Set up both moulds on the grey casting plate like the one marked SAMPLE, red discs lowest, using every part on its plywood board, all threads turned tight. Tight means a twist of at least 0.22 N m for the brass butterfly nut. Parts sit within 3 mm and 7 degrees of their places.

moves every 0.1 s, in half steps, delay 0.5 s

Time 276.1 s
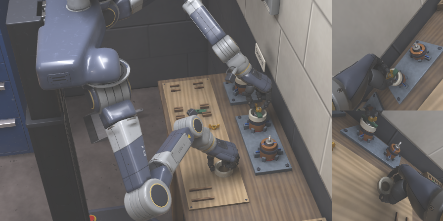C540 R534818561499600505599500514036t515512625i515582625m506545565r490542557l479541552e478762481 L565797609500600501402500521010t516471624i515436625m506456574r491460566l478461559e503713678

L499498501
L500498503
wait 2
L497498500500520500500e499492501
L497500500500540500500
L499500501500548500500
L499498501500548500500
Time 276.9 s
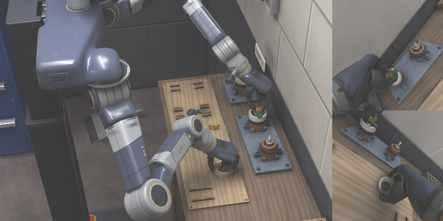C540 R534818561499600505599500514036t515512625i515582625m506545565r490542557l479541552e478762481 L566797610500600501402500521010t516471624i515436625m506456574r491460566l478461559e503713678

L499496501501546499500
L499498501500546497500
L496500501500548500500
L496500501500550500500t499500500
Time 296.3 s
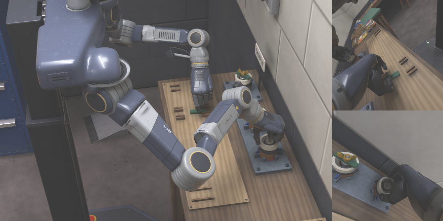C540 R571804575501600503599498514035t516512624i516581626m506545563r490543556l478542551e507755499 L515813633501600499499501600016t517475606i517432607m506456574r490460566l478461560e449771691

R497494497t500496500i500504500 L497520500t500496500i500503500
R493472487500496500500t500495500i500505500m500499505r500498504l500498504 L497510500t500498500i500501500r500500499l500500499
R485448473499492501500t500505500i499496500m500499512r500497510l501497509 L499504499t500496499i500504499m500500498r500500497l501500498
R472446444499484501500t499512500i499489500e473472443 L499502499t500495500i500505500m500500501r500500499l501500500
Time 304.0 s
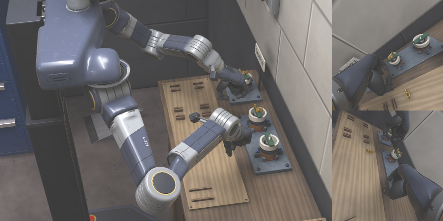C540 R539801568499600500540500592005t515532624i515561625m506544575r490540566l479539559e493748479 L541792618499600498401499484012t518472606i518434608m506457574r490460566l479461559e471774675

R486514590500474500500e543508583 L477500530
R490510568500480500500e529504566 L491500508501500501500
R492506535501488499500e513504534
R495500510e503502509 L499498499
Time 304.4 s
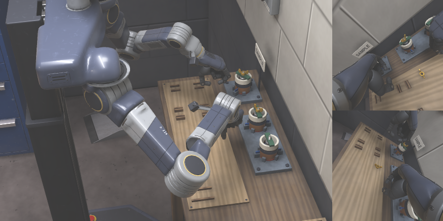C540 R535806593499600500515500599005t515532624i515561625m506544575r490540566l479539559e509750497 L527792638500600499401500484012t518472606i518434608m506457574r490460566l479461559e447779681

hold
hold
hold
hold
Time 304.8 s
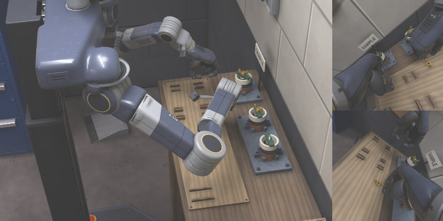C540 R533809611499600499497501600005t515532624i515561625m506544575r490540566l479539559e516751511 L523792644500600499401500484012t518472606i518434608m506457574r490460566l479461559e442779682

R500510497500502500500
R500520497500504500500 L499500499
R500526497
R499528499
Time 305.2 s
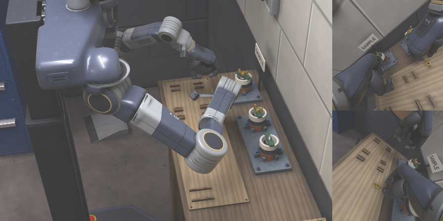C540 R533809611500600500496500600005t515532624i515561625m506544575r490540566l479539559e516751511 L523792644500600500401500484012t518472606i518434608m506457574r490460566l479461559e442779682

R499524499
R499518499t500504500i501496500
Rt500505500i501495500
R497502500t500505500
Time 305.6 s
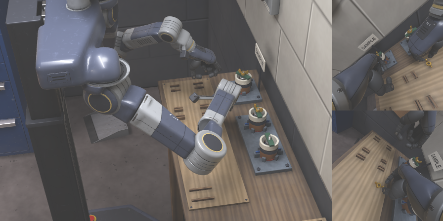C540 R533813611500600500498500600005t515532624i515561625m506544575r490540566l479539559e515753511 L523792644500600500401500484012t518472606i518434608m506457574r490460566l479461559e442779682

Rt500505500i500495500
Rt500505500i500495500
Rt500505500i501495500
Rt500503498i500496498m500500499
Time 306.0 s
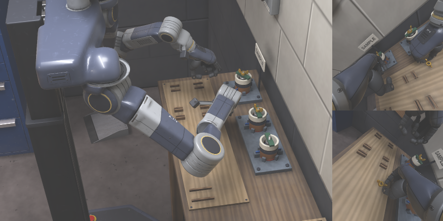C540 R533817611500600500498500600001t515535624i516558626m506544575r490540566l479539559e514755512 L523792644500600500401500484012t518472606i518434608m506457574r490460566l479461559e442779682

Rt501507497i501492497m500500497r500501498l500501498
Ri501493497r500500497l501500497
R499496499t501509497i501492497m500500497r500500497l501501497
R500486497501504499500t501509498m500500497r500500497l501501498
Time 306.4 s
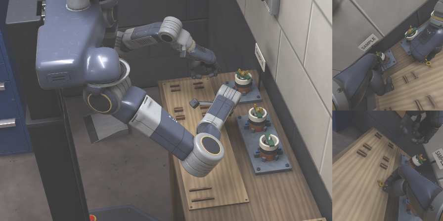C540 R533817611500600500498500600000t515539625i516555626m506544575r490540566l479539559e514755512 L523792644500600500401500484012t518472606i518434608m506457574r490460566l479461559e442779682

R509458486503518500500m500500497r500500497l500500498e503480477
R522430474501534501500t501508498m500500497r500500497l500500498
R534410460501552501500
R541404453504564502500m500500497r500501498l500501498
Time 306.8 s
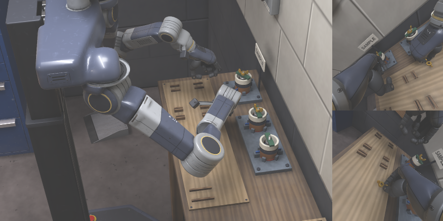C540 R533817611500600500498500600000t515539624i516554626m506544572r490540563l479539557e514755512 L523792644500600500401500484012t518472606i518434608m506457574r490460566l479461559e442779682

R545416449504570502500
R545436449501572501500
R545462449503572500500m500501498r500501499l500501499e489500483
R545482449503572500500e489510491
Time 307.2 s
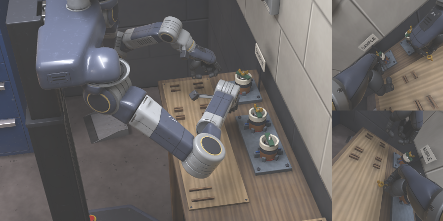C540 R538803606500600501522499598000t515540625i516554626m506544568r490540560l479540554e514750504 L523792644500600499401500484012t518472606i518434608m506457574r490460566l479461559e442779682

R545494449503572500500e490520501
R544498450501572499500e494522511
R542504449501574499500e498522518
R544508450501574499500e504520524
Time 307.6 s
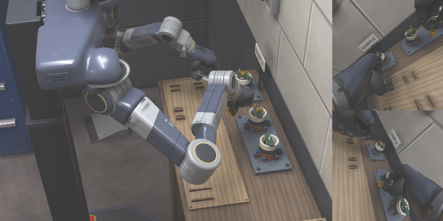C540 R548789595501600504569496573000t515540625i516554626m506544566r490541558l478541553e511748497 L523792644500600500401500484012t518472606i518434608m506457574r490460566l479461559e442779682

R544512450500572497500e508518529
R542512452500570497500e512514533
R535512459500560497500e512510533
R526510470500546497500e511506529
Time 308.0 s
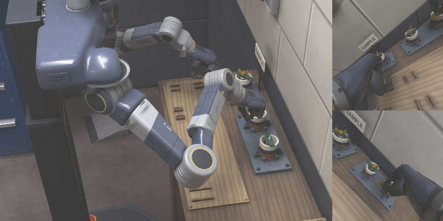C540 R558788584504600506596494526000t515540625i516554626m506545564r490542558l478542552e509752498 L523792644500600500401500484012t518472606i518434608m506457574r490460566l479461559e442779682

R512506483499526499500
R503502494
hold
R497500500
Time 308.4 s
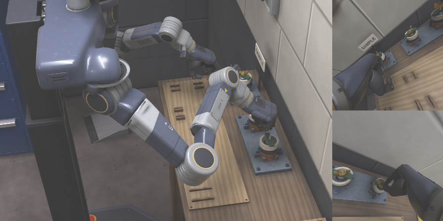C540 R568791573509600504597493476000t515540625i516554626m506545564r490542558l478542552e511755504 L523792644500600500401500484012t518472606i518434608m506457574r490460566l479461559e442779682

hold
hold
hold
hold
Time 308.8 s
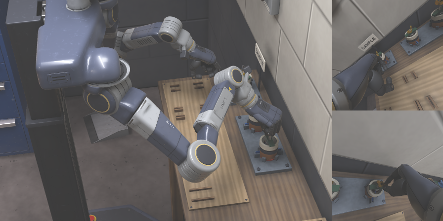C540 R570792571510600502593492465000t515540625i516554626m506545564r490542558l478542552e511756507 L523792644500600500401500484012t518472606i518434608m506457574r490460566l479461559e442779682

hold
R497502503498500504500
R498506504496498507500
R500508503
R499508501499500501500
R497508500
R497508497
R499508499
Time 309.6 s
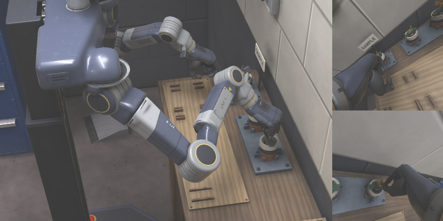C540 R570792572507600501594494465000t515540625i516554626m506545564r490542558l478542552e512755508 L523792644500600500401500484012t518472606i518434608m506457574r490460566l479461559e442779682

R499508501
hold
hold
hold
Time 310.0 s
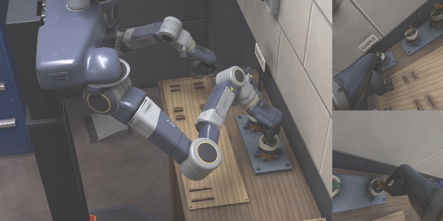C540 R570794572506600500594494466000t515540625i516554626m506545564r490542558l478542552e512756508 L523792644500600500401500484012t518472606i518434608m506457574r490460566l479461559e442779682

R494500503500522500500t502511496i502488496m500499501
R491500503500548500500t504523490i505476489l501499501
R490500507500572500500t506534481i508464479e526500577
R490500510500584500500t506537478i509461475m500501499r499501499l500500499e527496593
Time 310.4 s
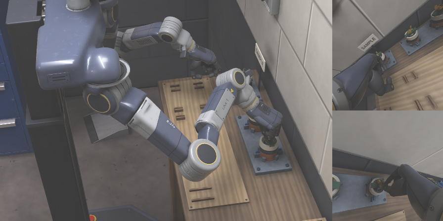C540 R570796572506600500594494466000t515540625i516554626m506545564r490542558l478542552e512757508 L523792644500600500401500484012t518472606i518434608m506457574r490460566l479461559e442779682

R490498510500580500500m500501498e523490588
R491500511499570501500t507535479i509461475r500501498e536452565
R493500507499554501500t504521491i505476489r500500499e543426539
R494498503500528500500t500502499i500497499m500499501r500499501l500500501e524454519
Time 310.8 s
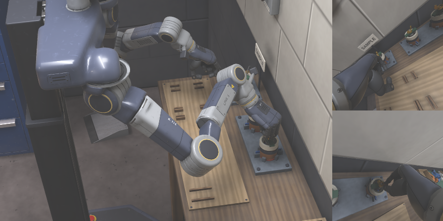C540 R569796572506600498578495438000t515542624i516554626m507544565r490542558l479541553e515757518 L523792644500600500401500484012t518472606i518434608m506457574r490460566l479461559e442779682

Rt500498500i500501500
Rt500497500i500502500r500500501
Rt500496500i500502499
Rt500493500i499506499m500500502r500500502l501500501
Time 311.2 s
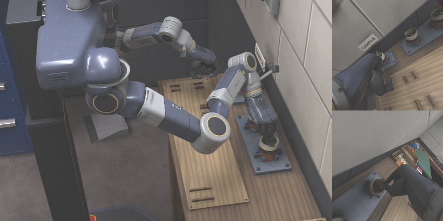C540 R568796574504600495537494407000t515543623i516555626m507545564r490542556l478541551e522749531 L523792644500600500401500484012t518472606i518434608m506457574r490460566l479461559e442779682

R499498499t500493501m500500505r500498503l500500502
Rr500497504l501498503
Rt501497501i500501500m500501504r500498504l500499503
Rm500500502r500500502l500500503
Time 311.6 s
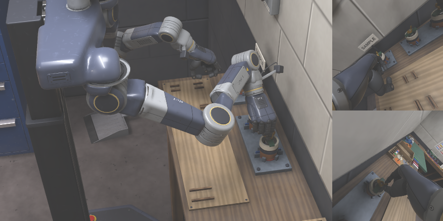C540 R567796574504600495534494406000t514539624i516558626m507544565r490542558l478541552e523747532 L523792644500600500401500484012t518472606i518434608m506457574r490460566l479461559e442779682

R497500500501500501500t501496500i500501500m500500502r500500502l500500502
R496500504508500506500t500497500m500500502r500500502l500500502
R490500510510494507500t500494500i500505500m500500502
R483500514506478503500
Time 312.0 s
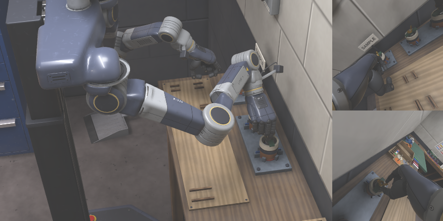C540 R567796574504600495534494406006t515533625i515563625m507544570r490539562l478540555e523747532 L523792644500600499401500484012t518472606i518434608m506457574r490460566l479461559e442779682

R475500518501466501500t500494500i500506500m499500502r500501502l501499502
R477500522500464500500i500503500
R485500525500464500500t500494500i500503499m500499501r500501501l501499501e502494490
R492500527500464500500e505488490
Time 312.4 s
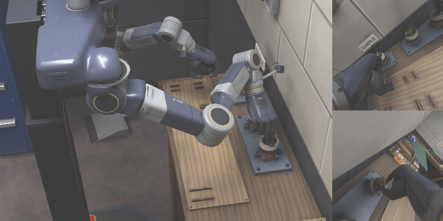C540 R567796575501600500536499407011t515529625i515565625m507544572r490539564l478540558e522748531 L523792644500600500401500484012t518472606i518434608m506457574r490460566l479461559e442779682

R502498526500462500500
R514498517501462499500i501496500
R522498506501462499500
R526500495501462499500i502496500
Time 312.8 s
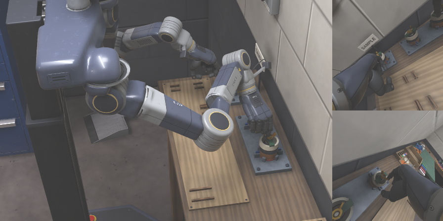C540 R563796580500600500559500419022t515523625i515576626m506544574r490540566l479539560e522748528 L523792644500600500401500484012t518472606i518434608m506457574r490460566l479461559e442779682

R527500482500464500500
R522500471501464501500e490488443
R512502461501462501500i500503501e485488432
R501500455500464500500
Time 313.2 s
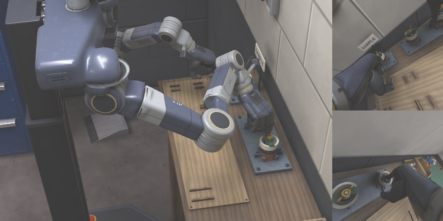C540 R565796583500600500579500439024t515520625i514573625m507543574r490540566l479539560e522746524 L523792644500600500401500484012t518472606i518434608m506457574r490460566l479461559e442779682

R490498457501464499500i499504501
R481498463501464499500i499503500
R474498470500468500500i499503500
R468500481500476500500
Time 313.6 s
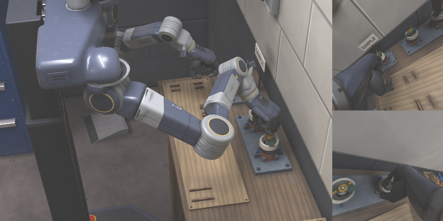C540 R569796579500600500593501463022t515519625i516571625m507543574r490540566l479539560e520744513 L523792644500600499401500484012t518472606i518434608m506457574r490460566l479461559e442779682

R469500494500480500500i499497500e485494473
R472500505499482501500i499495499
R477500516499482501500i500493499
R485500525500482500500i501491499
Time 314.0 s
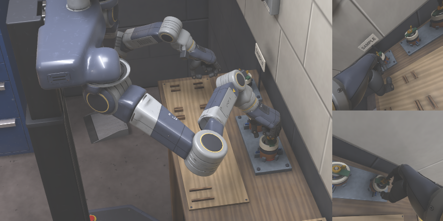C540 R566796572500600501599500489026t515519625i516577626m507543574r490540566l479539560e514744499 L523792644500600499401500484012t518472606i518434608m506457574r490460566l479461559e442779682

R496498528503480500500
R508500529501480501500i501495500
R519500523500480500500
R527500513500480500500i501500500
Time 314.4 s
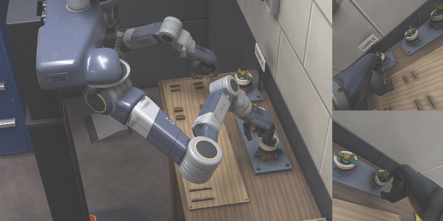C540 R561796572500600500600500504026t515519625i513578625m507543574r490540566l479539560e512743495 L523792644500600500401500484012t518472606i518434608m506457574r490460566l479461559e442779682

R530502499500480500500e503484494
R533500485500482500500i501504501
R528498474500482500500i500506501
R518498467501482499500i500506501
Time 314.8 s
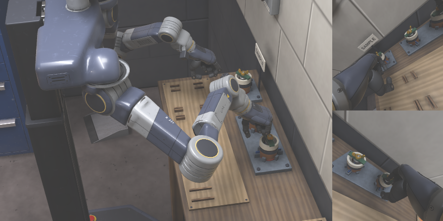C540 R562796577500600500598500518022t515519625i515569625m507543574r490540566l479539560e513742496 L523792644500600500401500484012t518472606i518434608m506457574r490460566l479461559e442779682

R510500461501482499500i499505501
R500498462500482500500i499505500
R491498464500484500500i498503500
R481500471500482500500
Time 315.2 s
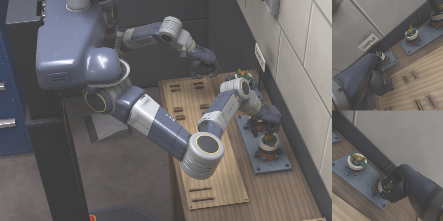C540 R568797576499600500594501533022t515520625i516570625m507543574r490540566l479539560e513739494 L523792644500600500401500484012t518472606i518434608m506457574r490460566l479461559e442779682

R474500481500482500500i499497500e482484475
R471500492499482501500i499494499e489484483
R475500499499486501500i500492499
R483500502i501490499
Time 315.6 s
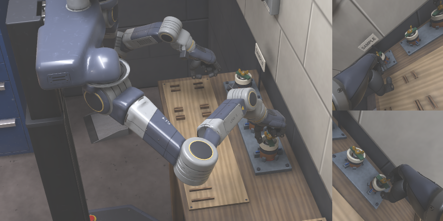C540 R568796570500600501589500546026t515520625i516579626m507543574r490540566l479539560e508738487 L523792644500600500401500484012t518472606i518434608m506457574r490460566l479461559e442779682

Ri502491499
Ri502492500
Ri502494500
R494500503500498500500
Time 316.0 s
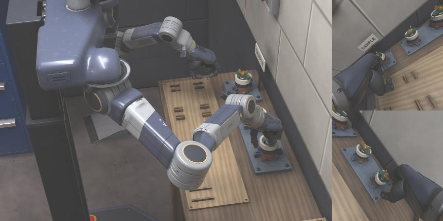C540 R564796567500600500582500557027t515519625i513579625m507543574r490540566l479539560e505735483 L523792644500600500401500484012t518472606i518434608m506457574r490460566l479461559e442779682

R491500511500492500500
R487500521500484500500
R494500528500480500500i501499500
R503500530500480500500i501501500
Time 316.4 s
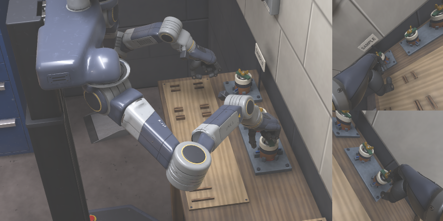C540 R563797567500600500582500557023t515519625i515572625m507543574r490540566l479539560e504735483 L523792644500600500401500484012t518472606i518434608m506457574r490460566l479461559e442779682

R513500526500480500500i501503500
R524502519500482500500i500505501
R532500508500482500500i500506501
R534500495500482500500i499506501
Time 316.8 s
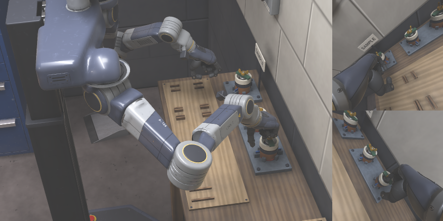C540 R562797570500600500576500565021t515519625i515569625m507543574r490540566l479539560e506735484 L523792644500600500401500484012t518472606i518434608m506457574r490460566l479461559e442779682

R530498482500480500500i499506500
R523498475500480500500
R515500469500482500500i498504500
R507500466500482500500e490508493
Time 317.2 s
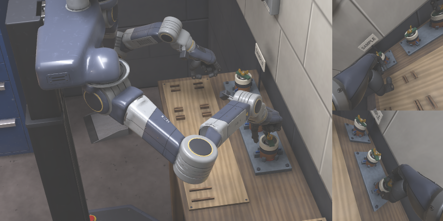C540 R566797575500600500566500575022t515520625i516570625m507543574r490540566l479539560e510734488 L523792644500600500401500484012t518472606i518434608m506457574r490460566l479461559e442779682

R495500466500482500500i499499500e488504487
R485500470500482500500i499497500
R477500478499482501500i500495500
R471500489499482501500i500493500
